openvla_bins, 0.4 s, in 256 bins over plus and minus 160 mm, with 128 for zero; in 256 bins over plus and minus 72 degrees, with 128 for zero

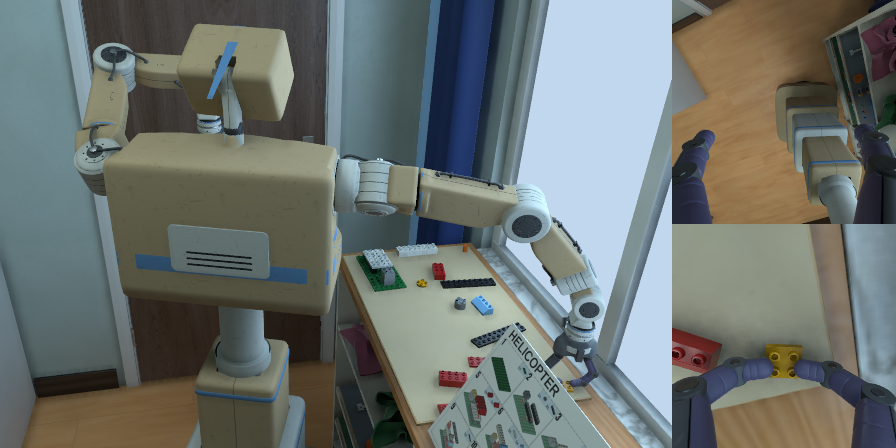R 528 372 1418, -2 88 47, 99 7 -7, 17, tips 0 -17 130, 0 16 131. L -327 -110 1643, -3 89 46, 99 8 -10, 126, tips 0 75 146, 0 -74 147. Base. Camera 1857, 3 -88 -46

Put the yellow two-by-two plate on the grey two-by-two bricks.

128 124 126 128 128 128 4 128 133 125 128 120 123 128 128 128 128 128 128 255 128 128 128 128 128 128 128 128 128
